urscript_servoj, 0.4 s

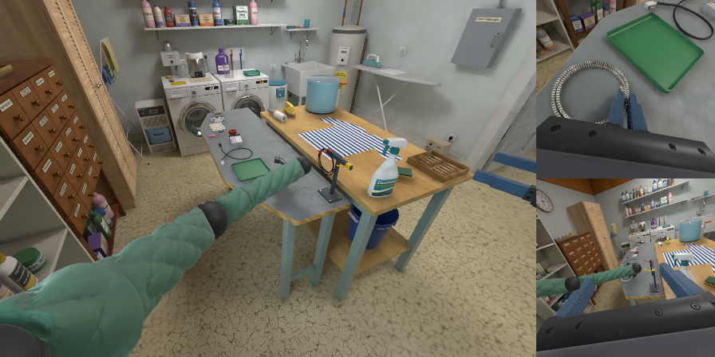R joints 17 35 12 131 -92 63 -17, 656 -288 1251, 58 81 -7, 81 -59 -3, 110. L joints 57 13 -54 48 2 -98 -78, 1029 298 816, 14 73 -67, 98 -20 -1, 8. Torso joints 734. Camera 148 24 1509, 77 25 -59, 31 -95 0
servoj([0.3027, 0.6089, 0.2063, 2.2873, -1.6127, 1.1055, -0.2946]) # right
rq_move(0) # right
servoj([1.0017, 0.2342, -0.9421, 0.8445, 0.0389, -1.7187, -1.3574]) # left
rq_move(237) # left
set_torso([0.734])

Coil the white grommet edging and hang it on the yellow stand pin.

servoj([1.0034, 0.2467, -0.9380, 0.8826, 0.0417, -1.7496, -1.3637]) # left
rq_move(255) # left
